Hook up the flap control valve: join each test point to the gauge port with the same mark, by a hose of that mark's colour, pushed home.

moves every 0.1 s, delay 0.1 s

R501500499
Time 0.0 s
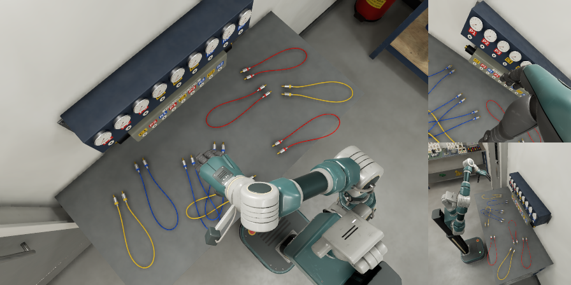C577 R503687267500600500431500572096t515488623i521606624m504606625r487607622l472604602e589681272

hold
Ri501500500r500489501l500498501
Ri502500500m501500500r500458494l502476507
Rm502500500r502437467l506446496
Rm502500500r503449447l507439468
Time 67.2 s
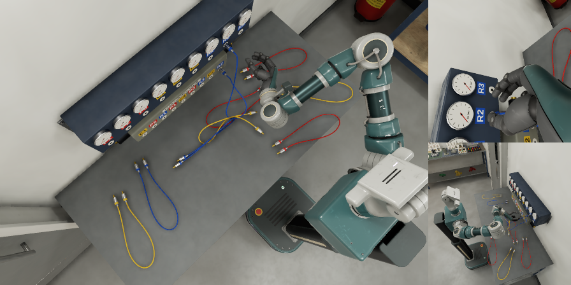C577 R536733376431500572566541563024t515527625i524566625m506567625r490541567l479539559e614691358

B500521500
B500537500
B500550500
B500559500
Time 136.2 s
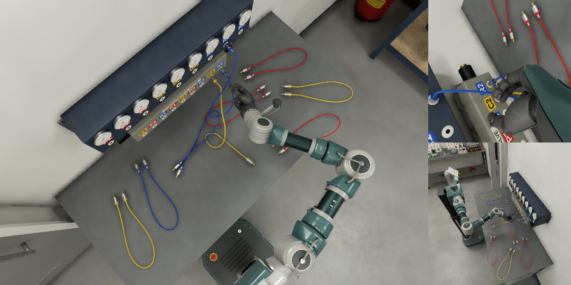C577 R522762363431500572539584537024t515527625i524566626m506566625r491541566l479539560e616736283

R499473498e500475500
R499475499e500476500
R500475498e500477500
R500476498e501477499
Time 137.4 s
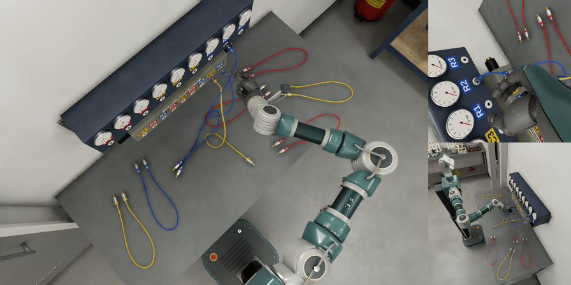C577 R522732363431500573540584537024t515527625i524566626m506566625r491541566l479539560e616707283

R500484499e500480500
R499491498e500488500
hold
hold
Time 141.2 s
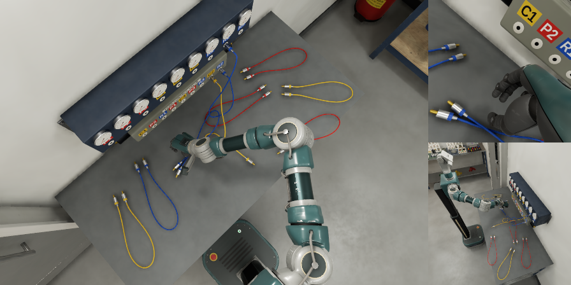C577 R467807308491599492417497556024t515527625i524566626m506566625r491541566l479539560e560711300

R492523490
R496513495
hold
hold
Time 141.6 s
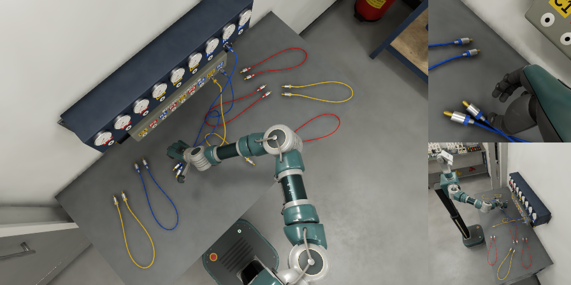C577 R463817303492599493416497555024t515527625i524566626m506566625r491541566l479539560e556721298

hold
R492499489500504500500
R483500479500509500500
R475504470500514501500
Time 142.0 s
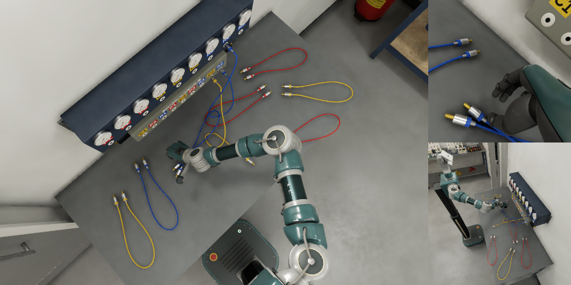C577 R462817301491599493418496558024t515527625i524566626m506566625r491541566l479539560e555722298

R475507471501516501500
R480513475501512500500
R486517483501506500500
R493519491
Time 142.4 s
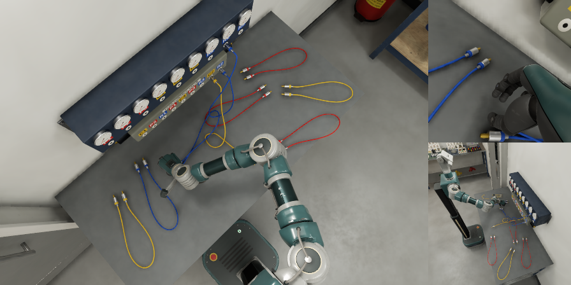C577 R452821291490599496430496571024t515527625i524566626m506566625r491541566l479539560e546731293

R498517497
R500510499
R501506499
R503502501
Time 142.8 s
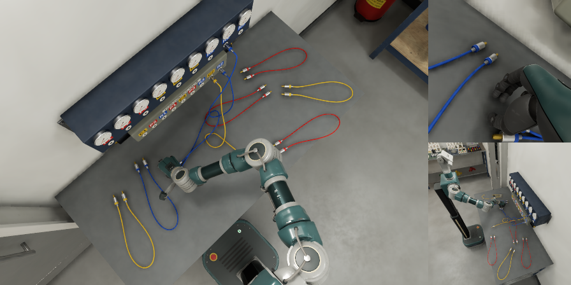C577 R451827290489599496430496571024t515527625i524566626m506566625r491541566l479539560e543736291

R506500505
R512500510
R515500514
R517500516
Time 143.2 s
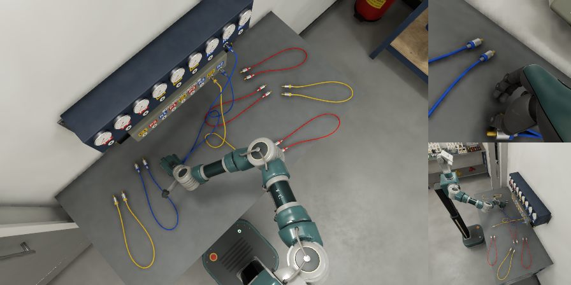C577 R454827293489599496430496572024t515527625i524566626m506566625r491541566l479539560e545735291

R516500514t499500500
R513500511
R510501508
R505504504
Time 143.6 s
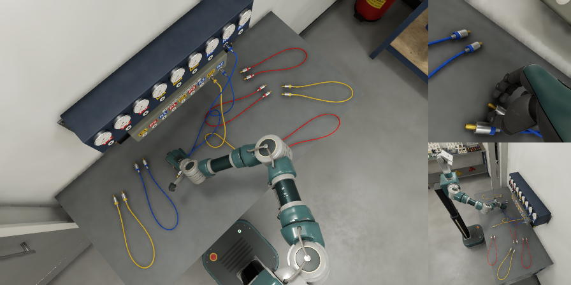C577 R460827299489599496430496571024t515527625i524566626m506566625r491541566l479539560e551734293

R503507501
R501508499
hold
hold
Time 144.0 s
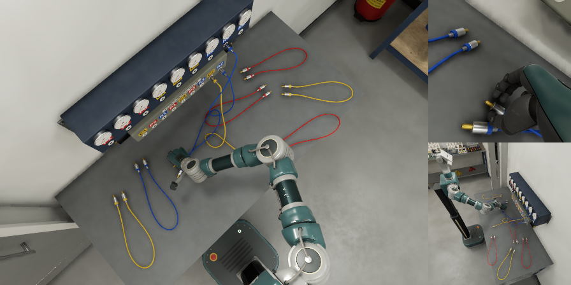C577 R461827299489599496430496571023t515528624i524566626m506566625r491541566l479539560e552734293

hold
R501503499t499500500
R501498498
R501498501501502501500t498499500
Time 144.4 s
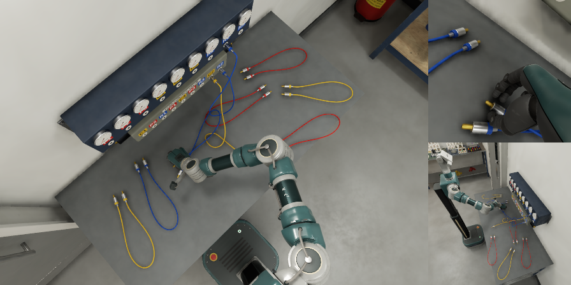C577 R461827299490599495430496571023t515528624i524566626m506566625r491541566l479539560e552733293

R502498503501504501500
R503500505500506500500t500499500
R503499506500507500500t501500500
R501500504
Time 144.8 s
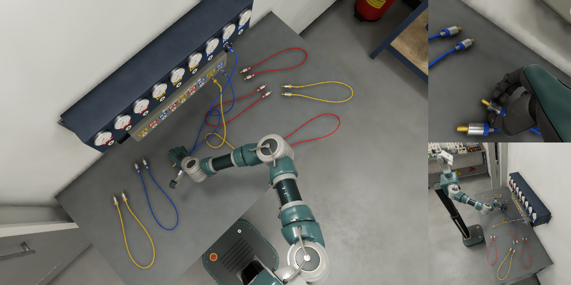C577 R462827302489599496435496575024t514527624i524566626m506566625r491541566l479539560e552734293

hold
R500504499
R500507499
hold
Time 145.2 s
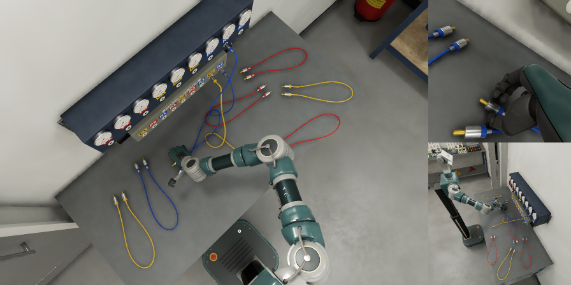C577 R462827303489599497437495577025t514527624i524566626m506566625r491541566l479539560e552734293

hold
Rt501502500i500496499m500497500
R501507499t501504500i500494499m500495500
Ri500494500
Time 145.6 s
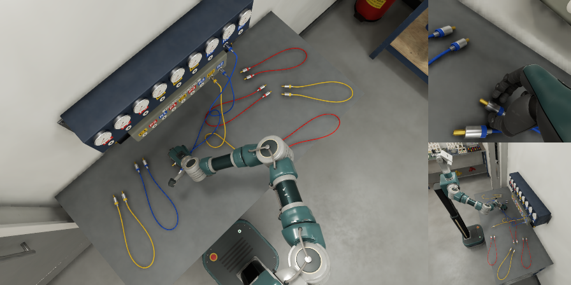C577 R462827303489599496437496577023t514526624i524564625m506565625r491541566l479539560e552734293

Ri500496500m500495500
Ri500496500m500495500
Rt501504500i500495500m500495500
Rt501505500i500495500m500495500
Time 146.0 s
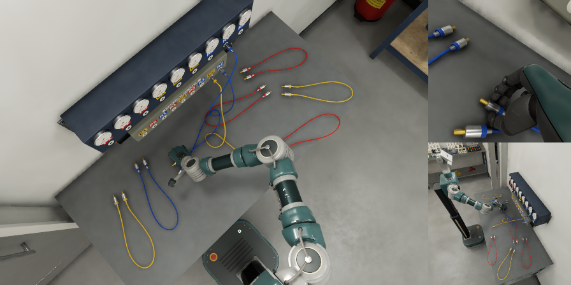C577 R462827303489599496437496577016t514527624i524558625m506559625r491541566l479539560e552734293

Ri500495500m500495500
Rt501501500i500496500m500495500
R501508499t501508499i499497499m500498499
Rt502519495i498493497m499495497r499500497l500500498
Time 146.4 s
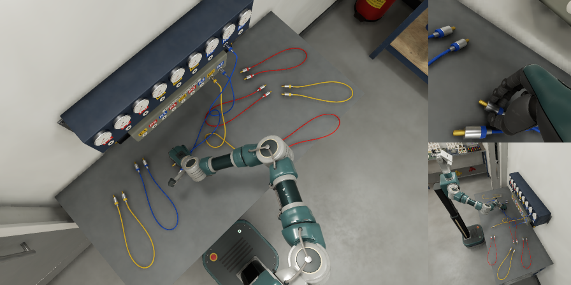C577 R461827303489599496437496577013t514526625i524554626m506554625r491541566l479539560e552734293

Rt503530490i497489494m499490494
R501507499t504531488i497488494m499489493r500500497l501500497
R500500500i497487494m499488493r500500497
R500492500t504530489l501500497
